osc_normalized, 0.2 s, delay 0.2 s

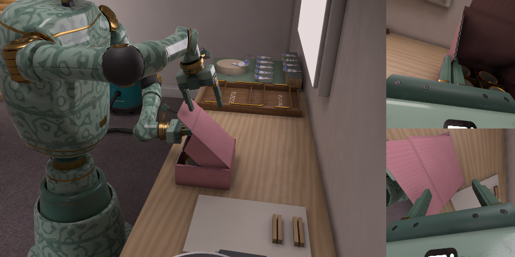R 514 -37 257, 28 10 -95, 95 -13 27, 85. L 489 78 105, 100 6 6, 6 -100 5, 2. Base. Camera 672 -1102 726, -16 88 -46, 98 18 0

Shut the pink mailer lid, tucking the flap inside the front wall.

[-0.078, 0.035, -0.078, -0.055, 0.053, 0.049, -0.55, 0.000, 0.000, 0.000, 0.000, 0.000, 0.000, 1.00, 0.000, 0.000, 0.000]
